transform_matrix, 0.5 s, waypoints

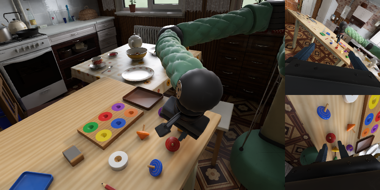R 863 -272 912, -15 -36 -92, 16 -93 33, 34. L 702 199 1040, 57 -81 -10, -76 -57 30, 110. Camera 1174 -62 1292, -57 -62 -54, -70 71 -8
right matrix: 0.975 0.159 -0.154 0.863 0.095 -0.930 -0.356 -0.272 -0.200 0.332 -0.922 0.912; gripper: 0.034
left matrix: 0.302 -0.763 0.572 0.702 0.101 -0.571 -0.815 0.199 0.948 0.304 -0.096 1.040; gripper: 0.110

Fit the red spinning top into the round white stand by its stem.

right matrix: 0.914 0.192 -0.358 0.876 0.033 -0.913 -0.406 -0.262 -0.405 0.359 -0.841 0.889
left matrix: 0.301 -0.763 0.572 0.702 0.101 -0.570 -0.815 0.199 0.948 0.303 -0.094 1.040
